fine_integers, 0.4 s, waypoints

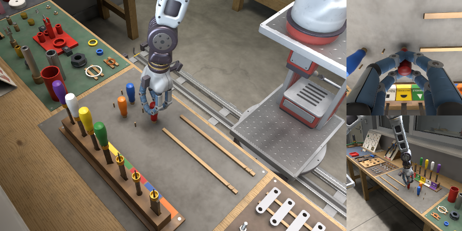R 708 -190 73, 17 -1 -99, 0 100 0, 0, tips 19 -3 146, 18 7 146, -18 5 145, -18 -5 145. Camera 1086 286 786, -44 -45 -78, -72 69 0
70818,-19015,7344,67,29687,-74,0,1940,-327,14565,1842,656,14602,-1842,503,14542,-1842,-499,14530

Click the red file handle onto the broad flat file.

71151,-18868,9312,70,29666,-87,0,1887,1810,13281,1842,-2491,12660,-1842,-2402,12626,-1842,2419,12701
